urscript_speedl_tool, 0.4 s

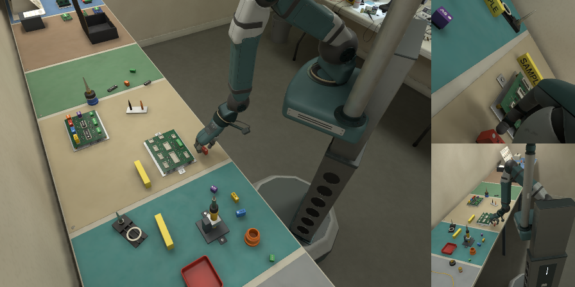R -33 820 702, -13 97 20, -83 0 -55, 15, tips 15 25 124, 15 67 125, 7 44 74. Base. Camera 849, 1 75 66, 100 -1 0

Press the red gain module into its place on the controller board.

speedl(in_tool([0.000, 0.000, 0.000, 0.00, 0.00, 0.00]), a=5)
rq_move(235)
set_thumb([0.000, 0.012, 0.000])
set_index([0.000, -0.015, 0.000])
set_middle([0.000, 0.000, 0.000])
set_base([0.000, 0.000, 0.000])
